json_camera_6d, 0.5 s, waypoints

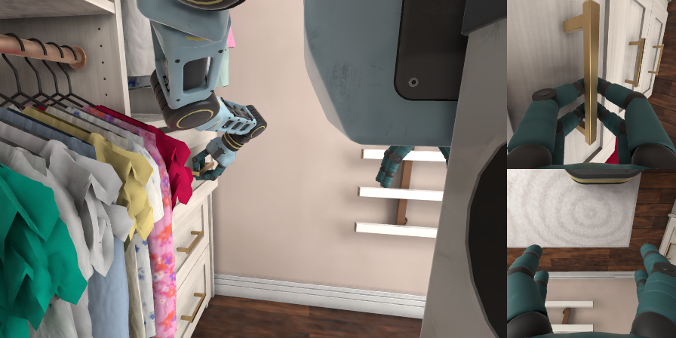R 310 20 542, 0 97 23, -99 -4 16, 112, tips 19 -66 131, 19 66 131, -19 66 131, -19 -66 131. L -155 12 859, -67 61 43, 69 72 5, 0, tips 19 3 129, 19 -2 127, -19 -5 130, -19 4 130. Camera 303, 1 -97 -23
{"right": {"position": [0.310, 0.020, 0.542], "rotation": [-0.165, 0.228, -0.960, -0.986, -0.040, 0.160], "gripper": 0.112, "thumb": [0.019, -0.066, 0.131], "index": [0.019, 0.066, 0.131], "middle": [-0.019, 0.066, 0.131], "ring": [-0.019, -0.066, 0.131]}, "left": {"position": [-0.155, 0.012, 0.859], "rotation": [0.277, -0.328, 0.903, 0.693, 0.719, 0.049], "gripper": 0.000, "thumb": [0.019, 0.003, 0.129], "index": [0.019, -0.002, 0.127], "middle": [-0.019, -0.005, 0.130], "ring": [-0.019, 0.004, 0.130]}}

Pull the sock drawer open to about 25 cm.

{"right": {"position": [0.313, 0.020, 0.541], "rotation": [-0.166, 0.230, -0.959, -0.986, -0.044, 0.160], "gripper": 0.112, "thumb": [0.019, -0.066, 0.131], "index": [0.019, 0.066, 0.131], "middle": [-0.019, 0.066, 0.131], "ring": [-0.019, -0.066, 0.131]}, "left": {"position": [-0.068, 0.014, 0.845], "rotation": [0.284, -0.334, 0.899, 0.692, 0.720, 0.049], "gripper": 0.000, "thumb": [0.018, -0.021, 0.112], "index": [0.019, 0.029, 0.102], "middle": [-0.019, 0.032, 0.098], "ring": [-0.019, -0.033, 0.097]}}
